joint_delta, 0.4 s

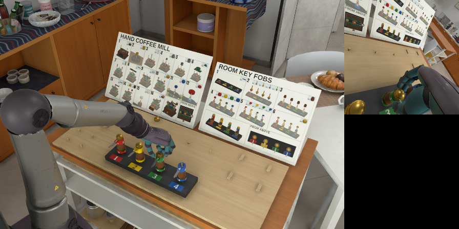R joints -28 5 -15 119 -43 35 75, 479 29 943, 0 -1 -100, 87 -50 0, 29, tips 15 24 125, 23 69 126, 6 69 126, -10 40 66, -22 39 59. Torso joints 585. Base. Camera -104 -610 1783, 56 55 -61, 69 -72 -1

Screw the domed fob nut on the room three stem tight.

R501501500499504501499488t500506500i500494500m501494500r500500500l500500500 B500500500
